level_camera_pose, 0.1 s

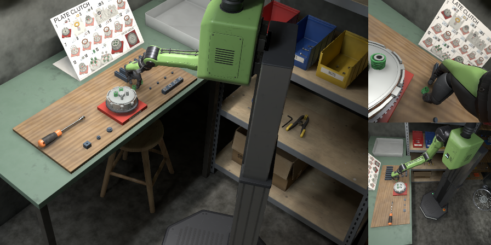R -167 1422 1738, 0 100 0, -73 0 69, 15, tips 15 25 124, 15 68 126, 7 43 74, -10 40 66. Base. Camera 2317, 3 69 73, 100 -4 0
R458856685500600500427500569015t500500500i500500500m500500500r500500500 B500500500

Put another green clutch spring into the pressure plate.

R458858685500600500426500568016r500499500
